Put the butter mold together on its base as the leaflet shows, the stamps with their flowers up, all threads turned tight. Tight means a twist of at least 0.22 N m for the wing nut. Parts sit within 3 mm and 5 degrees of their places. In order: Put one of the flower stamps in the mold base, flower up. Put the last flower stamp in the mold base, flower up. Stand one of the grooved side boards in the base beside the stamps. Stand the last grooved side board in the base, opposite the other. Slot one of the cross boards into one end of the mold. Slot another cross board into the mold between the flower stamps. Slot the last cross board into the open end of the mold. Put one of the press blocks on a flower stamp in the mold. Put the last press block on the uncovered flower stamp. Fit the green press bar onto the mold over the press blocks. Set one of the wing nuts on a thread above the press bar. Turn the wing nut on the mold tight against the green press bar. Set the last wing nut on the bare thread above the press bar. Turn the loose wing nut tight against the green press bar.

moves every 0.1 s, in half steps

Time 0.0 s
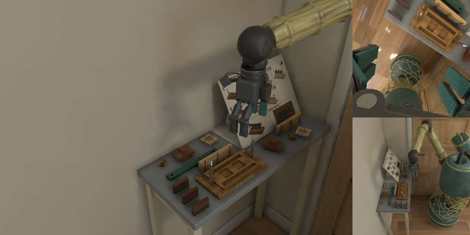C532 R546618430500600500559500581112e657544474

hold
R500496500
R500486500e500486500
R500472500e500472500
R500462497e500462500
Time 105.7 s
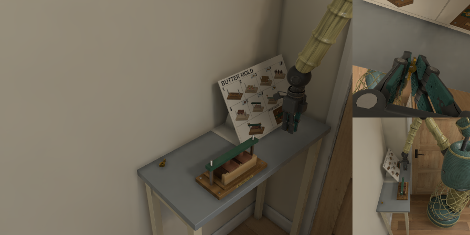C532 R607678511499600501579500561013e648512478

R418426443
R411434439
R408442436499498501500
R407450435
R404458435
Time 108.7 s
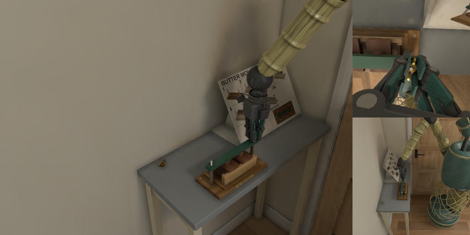C532 R564666482499600500594501534013e625511446

R500506500501560501500
R500506500501528501500
hold
hold
R500500500
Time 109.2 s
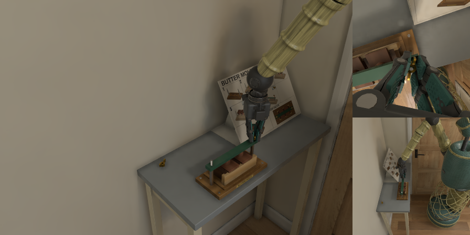C532 R564666482499600501600501507013e622511440

hold
hold
hold
R500500500500500500529
hold
hold
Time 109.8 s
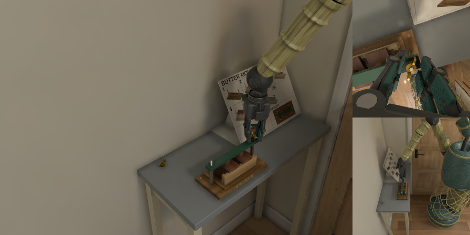C532 R564666482499600501600501507040e622511440

R500500500
R500498500
R508488500
R517478503
R513482530500496500500
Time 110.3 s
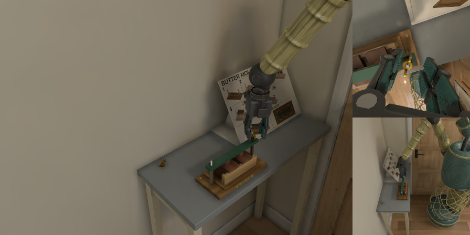C532 R566663483499600501600501507042e625510439

R507492561499490499500
R513502561499488499500
R527504538500488500500
R540498497501488499500
R541496465501488499500
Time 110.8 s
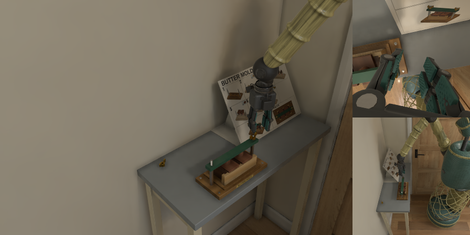C532 R572663492499600501598501518042e629509449

R533498439500488500500
R523500424500488500500
R507500425500488500500
R489500438500488500500
R472502466499488499500
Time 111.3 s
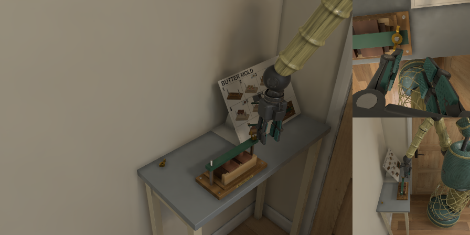C532 R575663475499600501596501528042e632505439

R460502497499488499500
R452500531500488500500
R453500558500488500500
R465500575500488500500
R479500581500490500500
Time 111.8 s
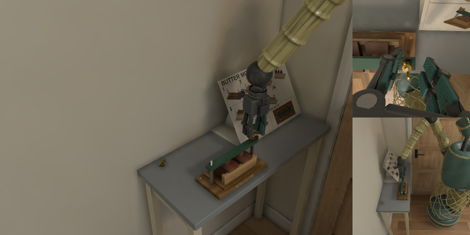C532 R564663487500600501592500540042e627510447

R501500566501490501500
R520498542501488501500
R537500511501488501500
R548500483500488500500
R551500455500488500500
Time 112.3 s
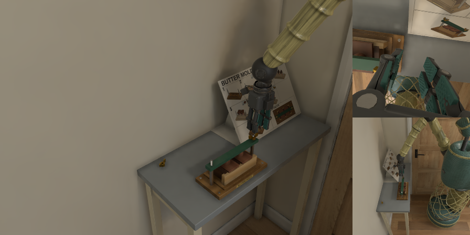C532 R570663493499600501587500549042e632509455

R545500432500488500500
R528500426501488499500
R509498438501488499500
R483500460499488499500
R462500484499488499500
